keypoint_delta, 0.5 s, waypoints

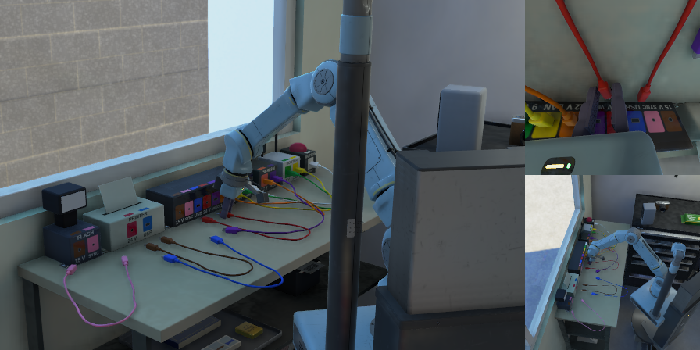R -88 637 1735, -24 97 8, -31 0 -95, 19. Base. Camera 651, 0 29 96, 100 -1 0

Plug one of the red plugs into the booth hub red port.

R501501502493500482505500518 B500500500
